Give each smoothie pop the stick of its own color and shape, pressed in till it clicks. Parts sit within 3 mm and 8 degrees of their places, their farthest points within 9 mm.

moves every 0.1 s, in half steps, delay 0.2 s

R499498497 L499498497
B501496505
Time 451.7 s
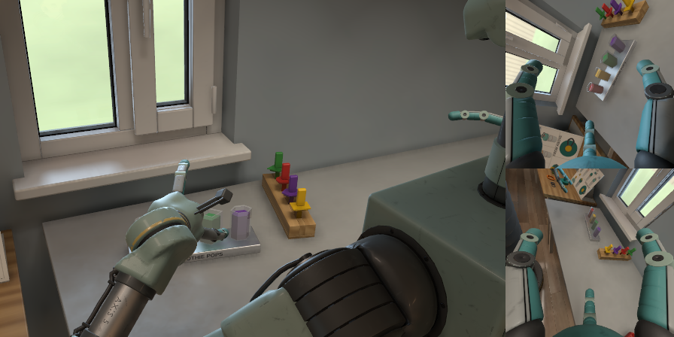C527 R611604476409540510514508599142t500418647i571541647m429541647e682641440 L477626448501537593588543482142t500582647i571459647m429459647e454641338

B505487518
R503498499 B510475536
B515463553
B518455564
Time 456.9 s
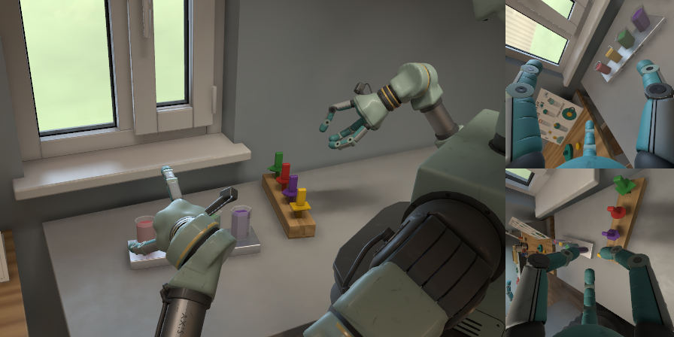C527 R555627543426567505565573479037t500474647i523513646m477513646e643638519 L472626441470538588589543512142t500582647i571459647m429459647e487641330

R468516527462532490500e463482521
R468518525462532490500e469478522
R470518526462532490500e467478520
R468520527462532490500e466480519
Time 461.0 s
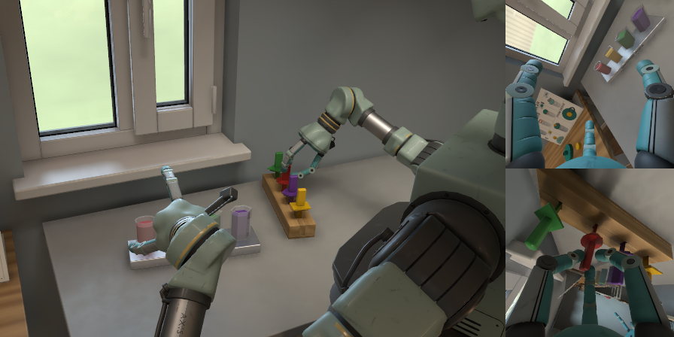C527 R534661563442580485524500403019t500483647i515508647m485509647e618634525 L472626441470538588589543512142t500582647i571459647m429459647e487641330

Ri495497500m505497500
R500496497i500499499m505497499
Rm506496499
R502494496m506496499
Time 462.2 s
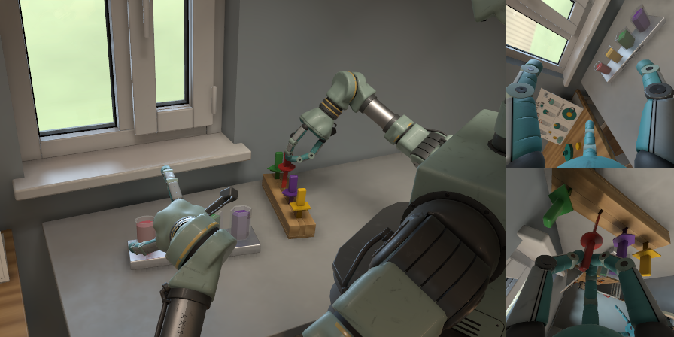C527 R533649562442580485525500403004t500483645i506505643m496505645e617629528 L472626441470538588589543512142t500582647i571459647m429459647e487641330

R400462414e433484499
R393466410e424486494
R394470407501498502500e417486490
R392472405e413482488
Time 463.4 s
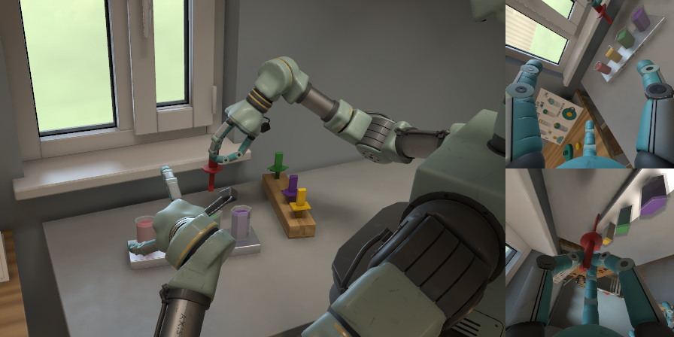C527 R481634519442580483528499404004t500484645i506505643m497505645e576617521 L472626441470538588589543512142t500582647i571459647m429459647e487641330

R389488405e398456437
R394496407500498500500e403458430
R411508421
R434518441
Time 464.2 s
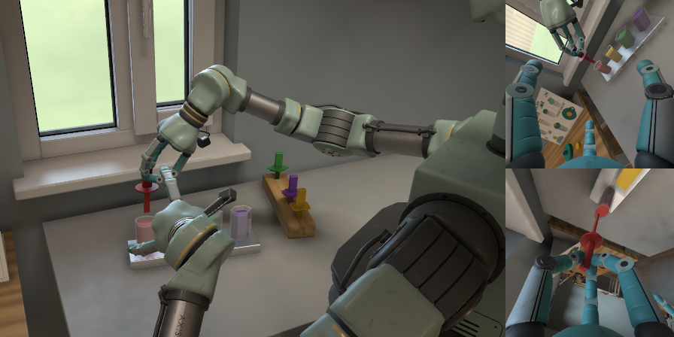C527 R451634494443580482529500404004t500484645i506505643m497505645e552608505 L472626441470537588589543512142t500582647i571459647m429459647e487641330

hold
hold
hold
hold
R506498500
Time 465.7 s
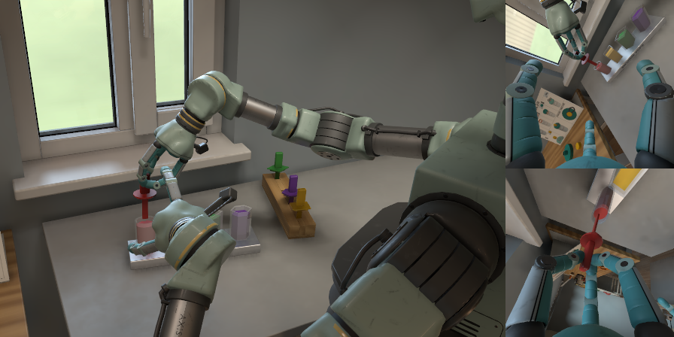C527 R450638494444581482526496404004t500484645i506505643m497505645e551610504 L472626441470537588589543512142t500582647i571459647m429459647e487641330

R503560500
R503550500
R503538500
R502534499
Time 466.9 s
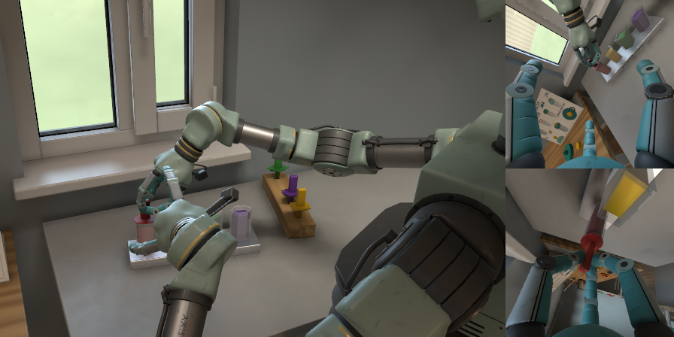C527 R450654494445581482523494403004t500484645i505505643m496506645e551617500 L473625441470537588589543512142t500582647i571459647m429459647e487641330

hold
hold
hold
hold
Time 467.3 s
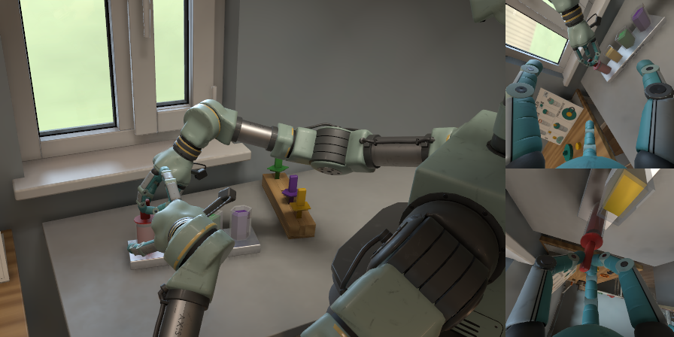C527 R450654494446582481523493403004t500484645i505505643m497506645e551616500 L472626441470538588589543512142t500582647i571459647m429459647e487641330

hold
Rt500528482i470481470m532478466
R506496500t500510495i488492492m513491491
Rt500499500i501500500m499500500
Rt500498500i501501500m499501500
Rt500498500i502501500m498501500
R504498502t500497499i503502499m497501499
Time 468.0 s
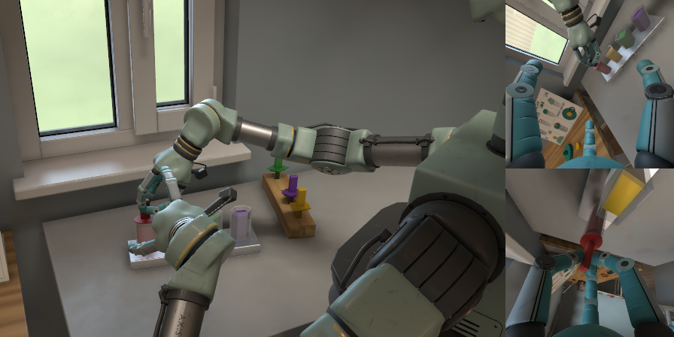C527 R450654494446582481522493403007t500482645i507506644m495506646e552617500 L472626441470537588589543512142t500582647i571459647m429459647e487641330

Rt500489500i512506501m485506500
Rt500490501i515507502m481507500
Rt500495501m483506500
Rt500501501i506502502m493502501
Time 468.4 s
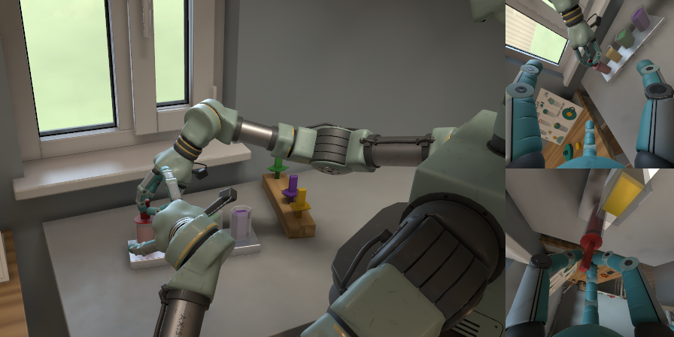C527 R450654494446582482522493403018t500477645i511509644m490509646e552617500 L472626441470538588589543512142t500582647i571459647m429459647e487641330

R504488499m499500501
R504470499
R503446500
R504422499
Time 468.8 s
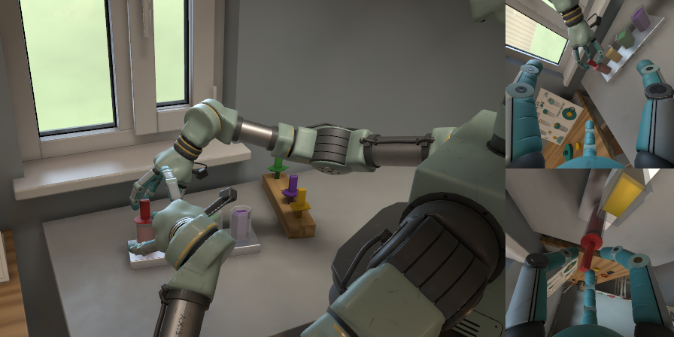C527 R450653494446582482522493403038t500473646i523514647m476514647e552616501 L472626441470537588589543512142t500582647i571459647m429459647e487641330

R514418504
R535430510
R562454520e541502544
R591476532
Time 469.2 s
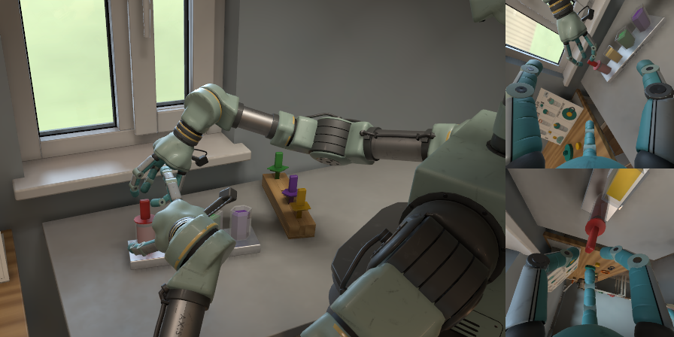C527 R450644494446582482522493403038t500473646i523513647m477514647e551611503 L472626441470537588589543512142t500582647i571459647m429459647e487641330

R612490541502500499500
R621498546503500500500
R626502545503498500500
R627504544503498500500
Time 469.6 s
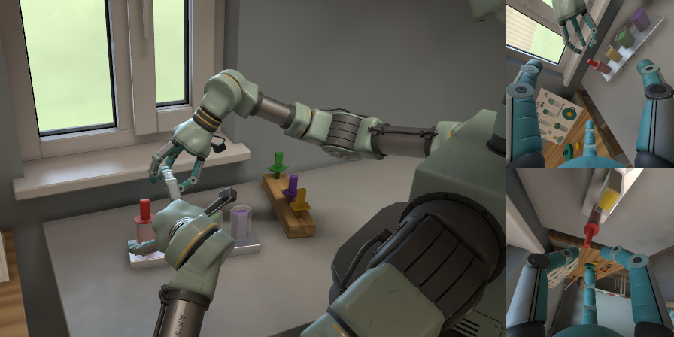C527 R462638499446582482522493403038t500473646i523513647m477514647e561613512 L472626441470537588589543512142t500582647i571459647m429459647e487641330

R629508545
R629510545502500499500
R628512548502498499500
R628512548504498499500
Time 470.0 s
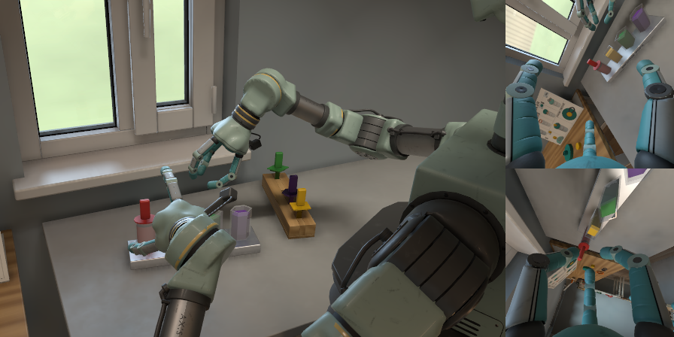C527 R483639506446582484523495403038t500473646i523513647m477514647e579617523 L472626441470538588589543512142t500582647i571459647m429459647e487641330

R630512547e621514528
R629512545
R629512545503500500500
R629514545
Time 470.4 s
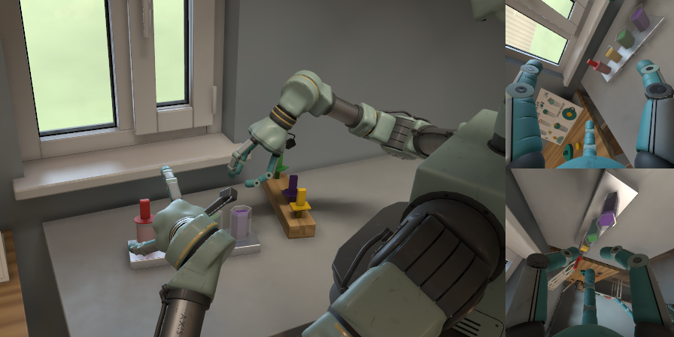C527 R504641515446583485523497403038t500473646i523513647m477514647e600620530 L472626441470538588589543512142t500582647i571459647m429459647e487641330

R627516546504500499500
R626518545
R610518539
R590516531502498499500
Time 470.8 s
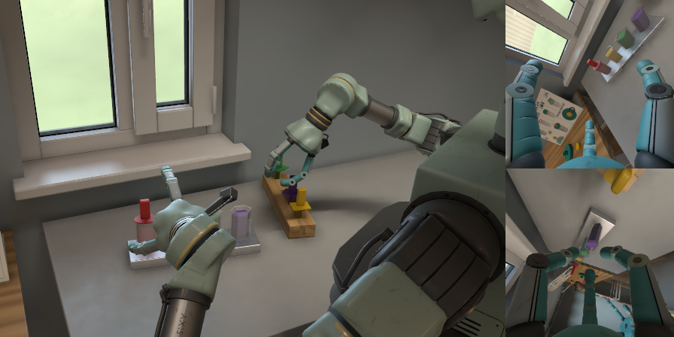C527 R527644523446583486523499403038t500473646i523513647m477514647e628619532 L472626441470538588589543512142t500582647i571459647m429459647e487641330

R561514519
R532510509
hold
hold
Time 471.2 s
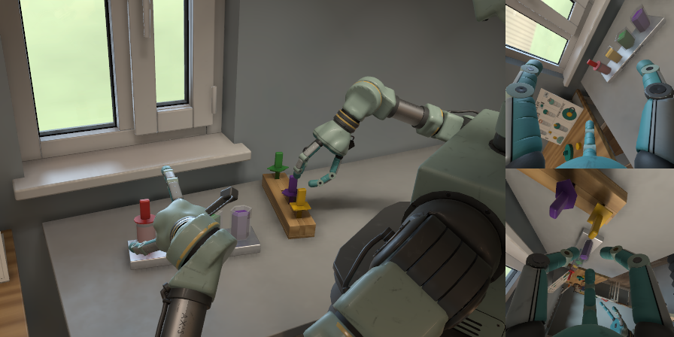C527 R542647529447583487524500403038t500473646i523513647m477514647e641617531 L472625441470538588589543512142t500582647i571459647m429459647e487641330

hold
hold
hold
hold
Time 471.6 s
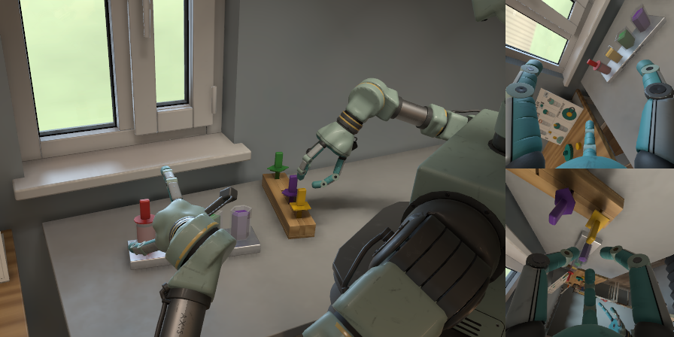C527 R542648529447584487524500403038t500473646i523513647m477514647e641617530 L472626441470538588589543512142t500582647i571459647m429459647e487641330

R500498497
R499498496
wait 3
R500512497
R499528498501500502500
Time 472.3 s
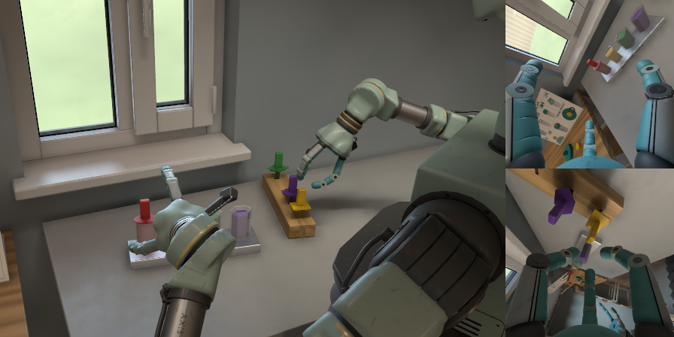C527 R542648529447584487524500403038t500473646i523513647m477514647e641617530 L472626441470538588589543512142t500582647i571459647m429459647e487641330

R497552497
R499564498t500504500i496498500m504498500
R500564497i496497500m505497500
R502552499t500505500i495497500
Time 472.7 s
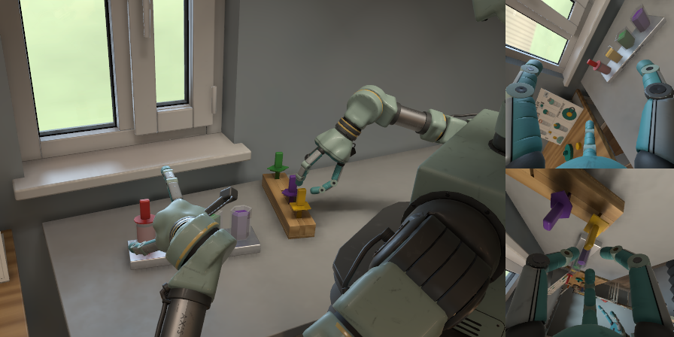C527 R542653528446583487524500403037t500473646i523513647m477514647e642619530 L472626441470538588589543512142t500582647i571459647m429459647e487641330

R502530499t500505500i495497500m505497500
Rt500504500i495497500m505497500
R500502497t500505500i495497500m505497500
Rt500505500i495497500m505497500
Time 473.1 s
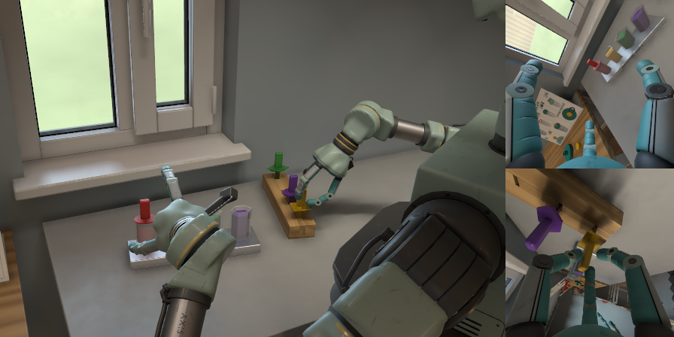C527 R542662529446583487524500403024t500480646i517510647m483510647e642623528 L472626441470538588589543512142t500582647i571459647m429459647e487641330

Rt500505500i495497500m505497500
Rt500507497i491495495m509494495
R502488499t500522487i473484479m527483479
R502472499t500534474i462477460m538476460
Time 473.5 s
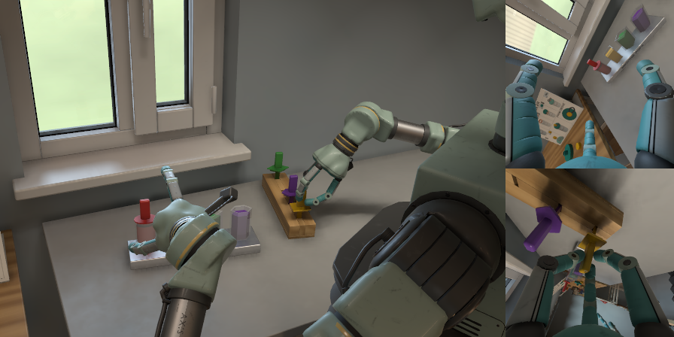C527 R541662528446583487524500403015t500483647i513508648m487508648e642623528 L472626441470538588589543512142t500582647i571459647m429459647e487641330

R502446499t500538469i465476458m535475458
R502422496i466476461m533475461
R491406492i467475461
R470400486t500536472i467474461m532474462
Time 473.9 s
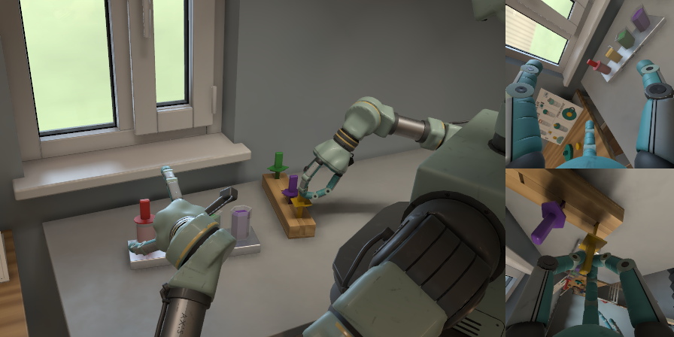C527 R541658529446583487524500403005t500486645i505507643m495507643e642622528 L472626441470538588589543512142t500582647i571459647m429459647e487641330

R442408476
R412424465500498500500
R393442455
R382454451500496500500
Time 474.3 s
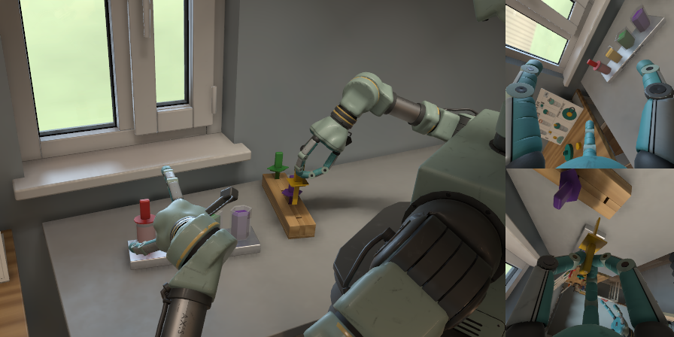C527 R536642526446583487524500403005t500486645i505507643m495507643e636617532 L472625441470538588589543512142t500582647i571459647m429459647e487641330

R376464448t500537471i468473462m531473463
R373470448
R372474446501498502500
R371478448501498502500
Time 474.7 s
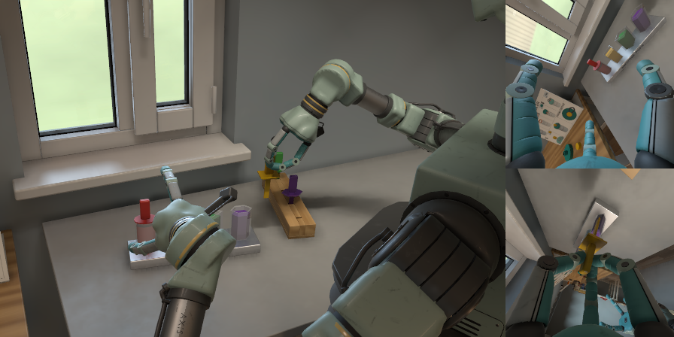C527 R514635518447584486526500403005t500486645i505507643m495507643e608615533 L472626441470538588589543512142t500582647i571459647m429459647e487641330

R369482446501496502500
R369486446t500537470i469473463m530473464
R369490446
R371496448500498500500
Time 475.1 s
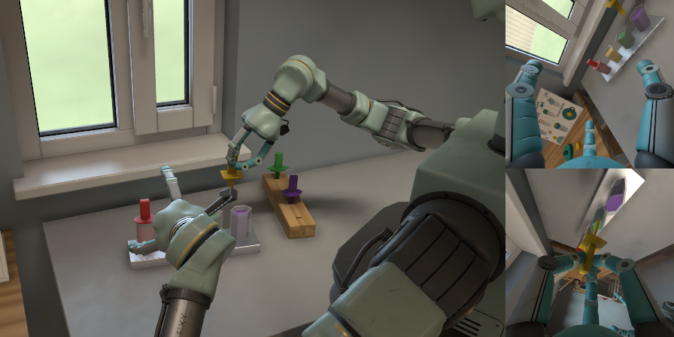C527 R494632510447584485527500404005t500486645i505507643m495507643e591613530 L472626441470538588589543512142t500582647i571459647m429459647e487641330

R386508453i470472464m530472465e393492437
R413520464501498502500e418504444
R446526478
R475518490
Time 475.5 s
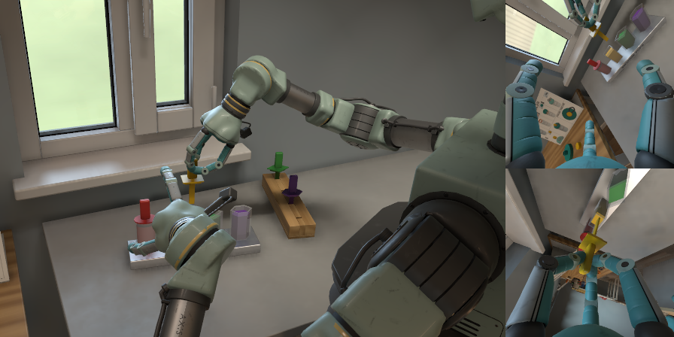C527 R472633501448584484529500404005t500485645i505506643m495507643e567610518 L472626441470538588589543512142t500582647i571459647m429459647e487641330

R495510497t500538469i471472465m528472466
hold
hold
hold
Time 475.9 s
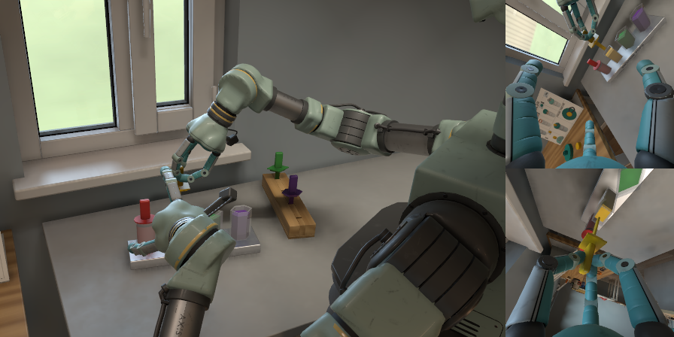C527 R468636500447583485529501404005t500485645i505506643m495507643e565612516 L472626441470538588589543512142t500582647i571459647m429459647e487641330

hold
Rt500538468i472472466m527472467
R503496500
hold
Ri473471467m526471468
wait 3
Rt500539467i474471468m525471469
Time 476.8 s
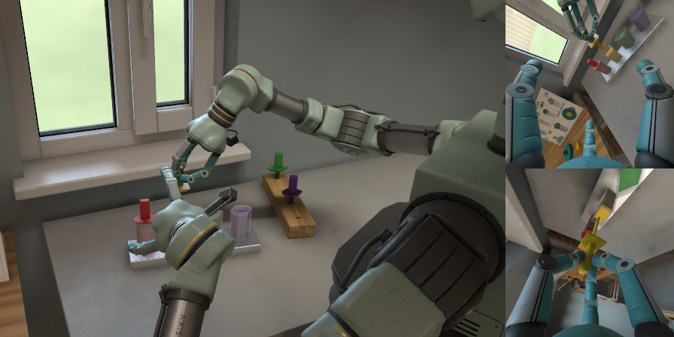C527 R468636500447583485529501404005t500485645i505506643m495506643e565612516 L472626441470538588589543512142t500582647i571459647m429459647e487641330

R506498500
hold
Ri475471469m524471470
hold
R503496500
hold
R503498500499500498500
R502510499496500498500
R502526499492502497500
